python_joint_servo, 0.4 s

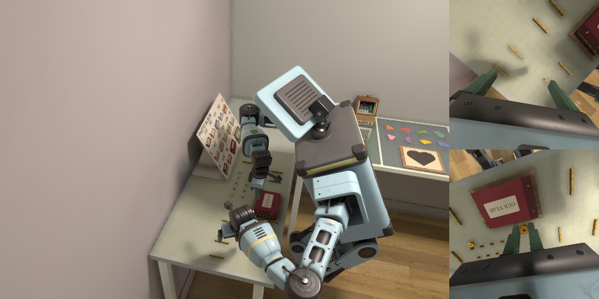R joints 116 12 -92 120 -92 89 -61, 326 10 105, 0 0 -100, 18 98 0, 18. L joints 93 74 -68 131 -92 73 -12, 407 260 112, 14 -32 -94, -92 -38 -1, 106. Torso joints 401. Base. Camera 333 1130 1222, 10 -78 -61, -99 -13 0
right.servo_j([2.022, 0.202, -1.614, 2.099, -1.612, 1.545, -1.063])
right.gripper.move(0.018)
left.servo_j([1.627, 1.283, -1.195, 2.282, -1.609, 1.272, -0.215])
left.gripper.move(0.106)
torso.move(0.401)
base.move(0.000, 0.000, 0.000)

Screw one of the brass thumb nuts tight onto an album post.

right.servo_j([1.969, 0.108, -1.667, 2.012, -1.683, 1.512, -1.084])
right.gripper.move(0.015)
left.servo_j([1.628, 1.284, -1.194, 2.282, -1.608, 1.271, -0.216])
